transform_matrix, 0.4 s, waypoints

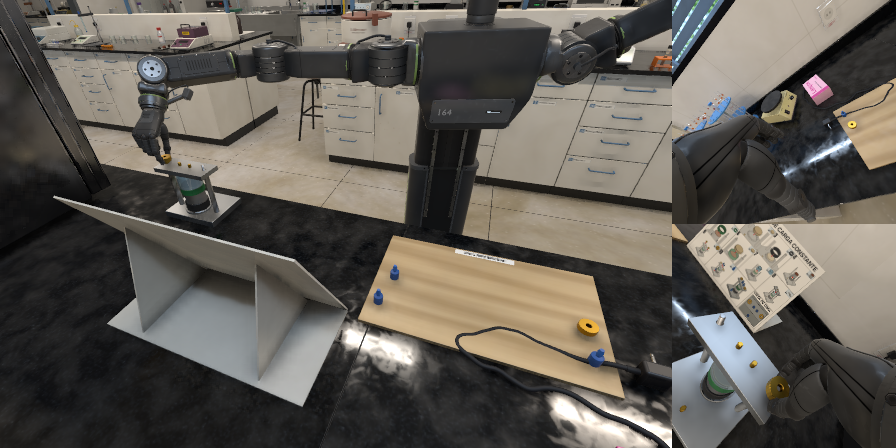R 256 -767 1062, 1 1 -100, 100 -2 1, 16, tips 10 18 105, 15 55 106, 5 38 58, -9 34 52, -18 34 47. L 443 290 1239, 0 0 -100, -100 0 0, 81, tips 13 10 103, 18 -89 104, 3 -90 105, -11 -90 102, -24 -88 86. Base. Camera 993 -233 1424, -79 -11 -60, -11 99 -5
right matrix: 0.020 1.000 0.009 0.256 1.000 -0.020 0.013 -0.767 0.013 0.009 -1.000 1.062; gripper: 0.016; thumb: 0.010 0.018 0.105; index: 0.015 0.055 0.106; middle: 0.005 0.038 0.058; ring: -0.009 0.034 0.052; little: -0.018 0.034 0.047
left matrix: 0.001 -1.000 -0.002 0.443 -1.000 -0.001 0.000 0.290 0.000 0.002 -1.000 1.239; gripper: 0.081; thumb: 0.013 0.010 0.103; index: 0.018 -0.089 0.104; middle: 0.003 -0.090 0.105; ring: -0.011 -0.090 0.102; little: -0.024 -0.088 0.086
base: 0.000 0.000 0.000

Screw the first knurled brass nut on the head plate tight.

right matrix: 0.021 1.000 0.008 0.256 1.000 -0.021 0.012 -0.767 0.013 0.008 -1.000 1.062; gripper: 0.022; thumb: 0.012 0.013 0.104; index: 0.012 0.059 0.105; ring: -0.009 0.034 0.051; little: -0.018 0.034 0.046
left matrix: 0.001 -1.000 -0.001 0.443 -1.000 -0.001 -0.001 0.290 0.001 0.001 -1.000 1.239
